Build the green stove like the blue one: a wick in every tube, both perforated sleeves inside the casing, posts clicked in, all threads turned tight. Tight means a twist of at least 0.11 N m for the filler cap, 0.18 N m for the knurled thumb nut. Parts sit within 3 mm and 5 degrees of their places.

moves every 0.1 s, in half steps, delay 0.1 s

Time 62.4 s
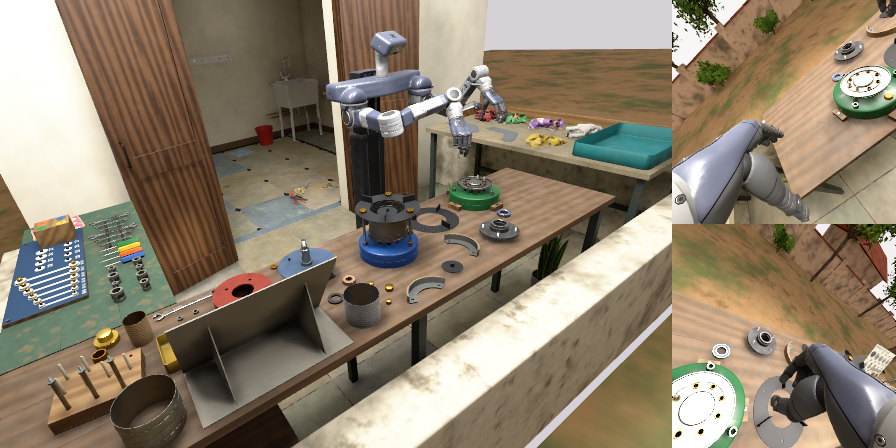C527 R622626636500600496512497401011t516529625i515564625m506543574r490540566l478539560e545590637 L682617728500600500453500588096t515512623i521394624m504394625r487393622l472396602e657620803

B506467501
B507463500
R496498501 B508458500
B510453501
B511449501
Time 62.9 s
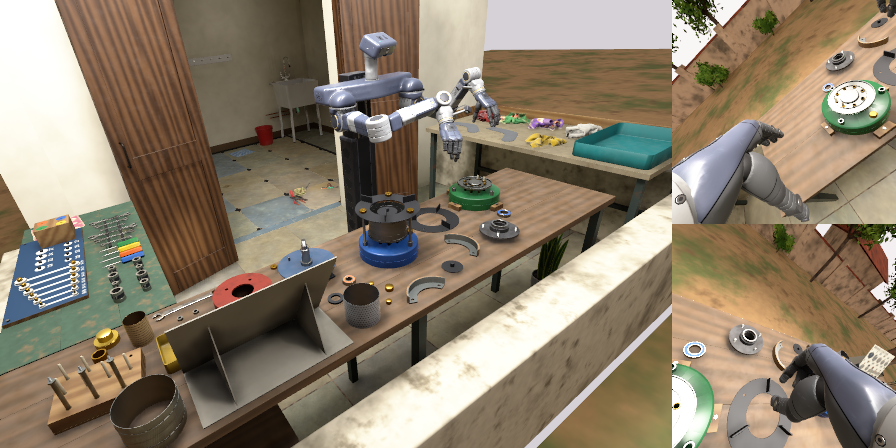C527 R606626621499600496513496401011t516529625i515564625m506543574r490540566l478539560e530590622 L667617713500600500453500588096t515512623i521394624m504394625r487393622l472396602e641620788

B511446501
B511442501
B512438501
B513435501
B514433501
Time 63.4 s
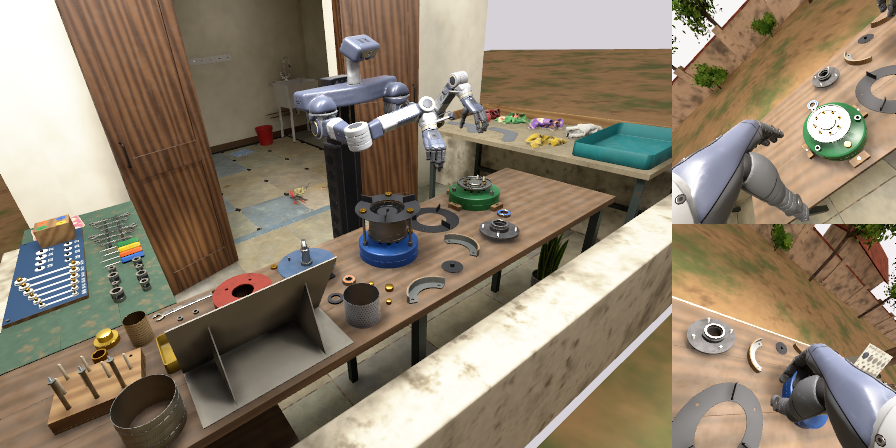C527 R583626598500600496513496401011t516529625i515564625m506543574r490540566l478539560e507590599 L643617690500600500452500588096t515512623i521394624m504394625r487393622l472396602e618620765

B514432502
B514430502
B514429501
B515428501
B515428501
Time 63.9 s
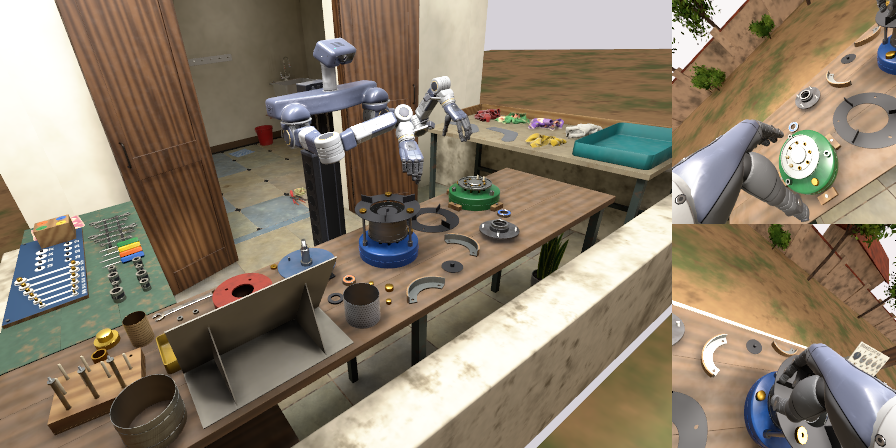C527 R556626571500600496514496401011t516529625i515564625m506543574r490540566l478539560e480590571 L616617663500600500452500588096t515512623i521394624m504394625r487393622l472396602e590620738

B515427501
B514428501
B514430502
B514431501
B514433501
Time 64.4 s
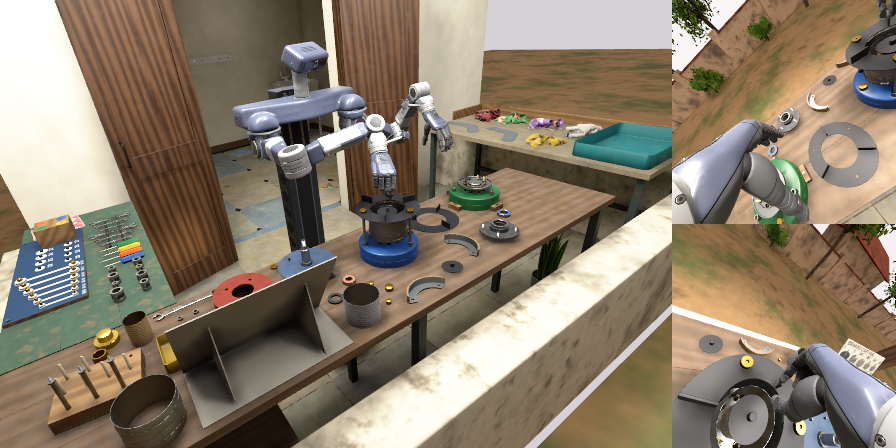C527 R529626543500600496514496401011t516529625i515564625m506543574r490540566l478539560e453590543 L588617635500600500452500587096t515512623i521394624m504394625r487393622l472396602e561621711

B513435501
B512438501
B512441501
B511445501
B510449501
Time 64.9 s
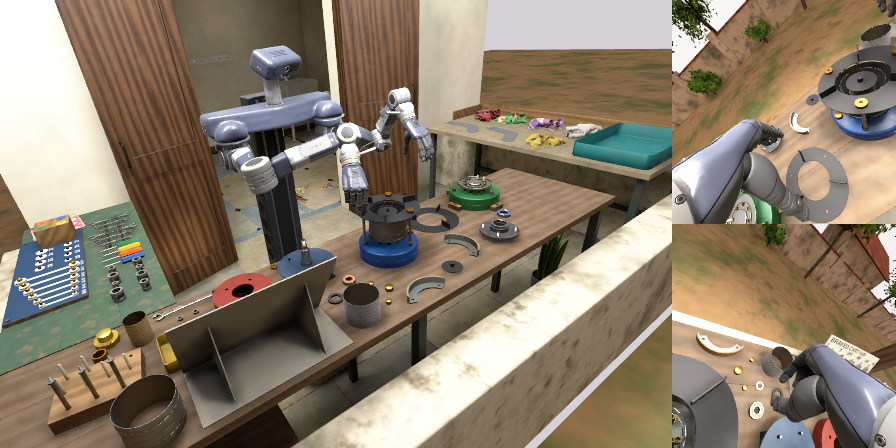C527 R505626519500600496515497401011t516529625i515564625m506543574r490540566l478539560e429590519 L564617612500600500451500587096t515512623i521394624m504394625r487393622l472396602e537621687

B510453501
B509457501
B508461501
B507466501
B506472501
